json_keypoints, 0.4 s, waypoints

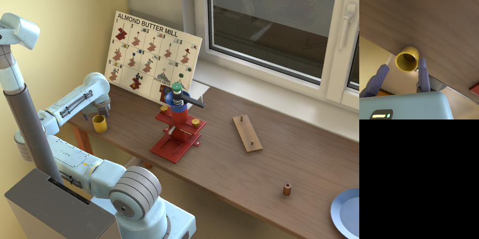R 405 476 73, 19 18 -97, 71 -71 0, 68. Camera -475 -620 1295, 56 46 -68, 58 -81 -7
{"arm": {"points": [382.4, 453.7, 188.9, 373.5, 506.8, 72.9, 436.0, 444.4, 73.1]}}

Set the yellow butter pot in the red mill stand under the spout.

{"arm": {"points": [380.1, 456.3, 163.1, 371.3, 509.4, 47.1, 433.7, 447.0, 47.4]}}
